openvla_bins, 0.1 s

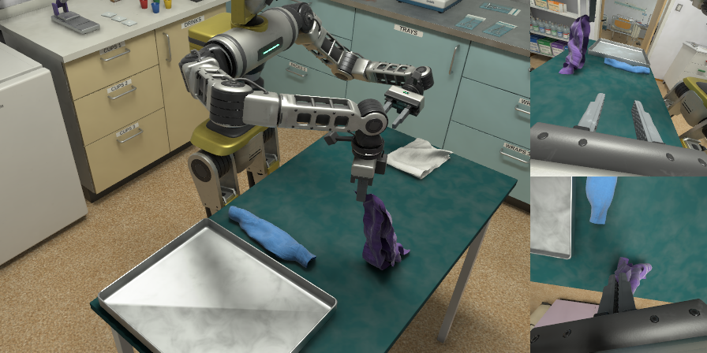R 223 42 1210, 2 79 61, 28 -59 75, 3. L 365 -167 1563, -62 68 -38, -76 -41 51, 44. Base. Camera 1003, 1 -79 -62

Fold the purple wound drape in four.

130 115 126 128 129 126 8 128 128 128 128 128 128 102 128 128 128
